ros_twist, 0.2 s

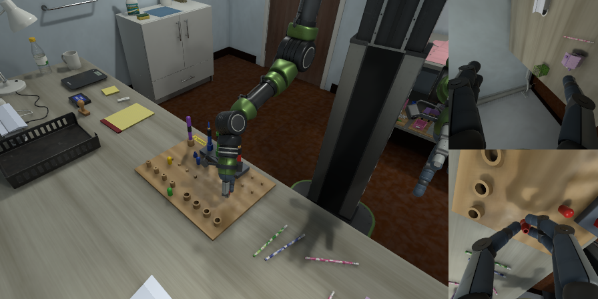R 548 -228 65, 0 0 -100, -88 -48 0, 7, tips 0 -12 146, 12 12 147, -12 13 147. L 546 222 405, 86 0 -51, -51 0 -86, 126, tips 0 75 145, 12 -74 147, -12 -74 147. Base. Camera 1047 142 775, -60 -46 -65, -60 80 -1

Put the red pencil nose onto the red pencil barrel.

right_twist: {linear: {x: -0.065, y: -0.027, z: 0.180}, angular: {x: -0.01, y: 0.02, z: 0.07}}
right_gripper: {position: 0.000}
right_thumb: {thumb_x: 0.000, thumb_y: 0.000, thumb_z: 0.000}
right_index: {index_x: 0.000, index_y: 0.000, index_z: 0.000}
right_middle: {middle_x: 0.000, middle_y: 0.000, middle_z: 0.000}
left_twist: {linear: {x: 0.000, y: 0.000, z: 0.000}, angular: {x: 0.00, y: 0.00, z: 0.00}}
left_gripper: {position: 0.126}
left_thumb: {thumb_x: 0.000, thumb_y: 0.000, thumb_z: 0.000}
left_index: {index_x: 0.000, index_y: 0.000, index_z: 0.000}
left_middle: {middle_x: 0.000, middle_y: 0.000, middle_z: 0.000}
cmd_vel: {linear: {x: 0.000, y: 0.000}, angular: {z: 0.00}}
